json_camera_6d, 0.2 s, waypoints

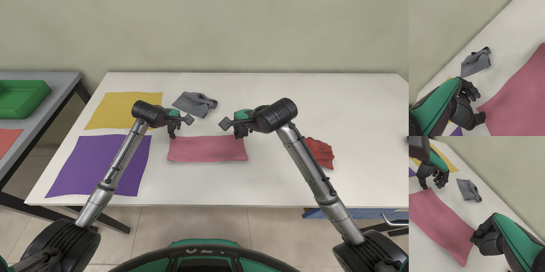R 116 1 567, 0 62 78, -18 -77 61, 0, tips 13 51 120, 21 47 124, 4 49 124, -13 51 122, -28 53 109. L -112 -18 654, 0 62 79, -17 78 -61, 32, tips 15 -23 124, 21 -70 125, 4 -70 126, -13 -71 121, -27 -73 109. Base. Head 0 49. Camera 1359, 0 -61 -79
{"right": {"position": [0.116, 0.001, 0.567], "rotation": [-0.983, 0.144, -0.113, -0.183, -0.768, 0.613], "gripper": 0.000, "thumb": [0.013, 0.051, 0.120], "index": [0.021, 0.047, 0.124], "middle": [0.004, 0.049, 0.124], "ring": [-0.013, 0.051, 0.122], "little": [-0.028, 0.053, 0.109]}, "left": {"position": [-0.112, -0.018, 0.654], "rotation": [0.986, 0.132, -0.106, -0.170, 0.776, -0.608], "gripper": 0.032, "thumb": [0.015, -0.023, 0.124], "index": [0.021, -0.070, 0.125], "middle": [0.004, -0.070, 0.126], "ring": [-0.013, -0.071, 0.121], "little": [-0.027, -0.073, 0.109]}, "base": [0.000, 0.000, 0.000], "head": [0.001, 0.850]}

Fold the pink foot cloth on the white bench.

{"right": {"position": [0.120, -0.003, 0.576], "rotation": [-0.983, 0.143, -0.114, -0.183, -0.763, 0.620], "gripper": 0.025, "thumb": [0.015, 0.023, 0.125], "index": [0.022, 0.072, 0.126], "middle": [0.003, 0.076, 0.127], "ring": [-0.013, 0.078, 0.123], "little": [-0.029, 0.077, 0.111]}, "left": {"position": [-0.112, -0.018, 0.654], "rotation": [0.985, 0.132, -0.106, -0.170, 0.775, -0.608], "gripper": 0.032, "thumb": [0.015, -0.023, 0.124], "index": [0.021, -0.070, 0.125], "middle": [0.004, -0.070, 0.126], "ring": [-0.013, -0.071, 0.121], "little": [-0.027, -0.073, 0.109]}, "base": [0.000, 0.000, 0.000], "head": [0.001, 0.850]}
